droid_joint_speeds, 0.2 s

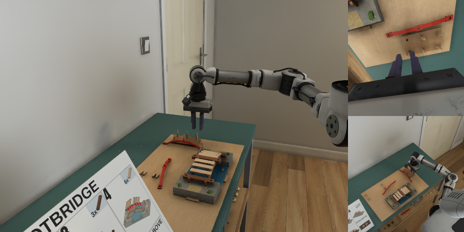R joints 71 94 -85 91 -86 95 -69, 739 -234 90, -1 1 -100, 100 -1 -1, 22. Torso joints 572. Base. Camera 416 765 529, 37 -86 -35, -92 -39 -3

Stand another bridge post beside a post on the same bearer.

[-0.04, -0.06, -0.07, -0.26, -0.08, -0.06, -0.22, 0.80, 0.000, 0.000, 0.000, 0.00]
